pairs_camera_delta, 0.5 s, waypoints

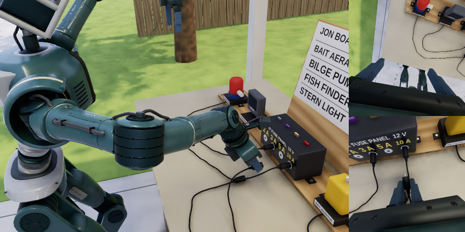R 235 141 891, 53 64 55, 30 46 -83, 17. L -2 -343 1164, 7 86 50, 29 46 -84, 110. Base. Camera 1496, -7 -86 -50

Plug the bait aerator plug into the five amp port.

R: position x=+51 y=-21 z=+52 rotation rx=+0.0 ry=+4.0 rz=+2.2 grip=-16 | L: position x=+0 y=+0 z=+0 | base forward=+0 left=+0 turn_left=+0.0
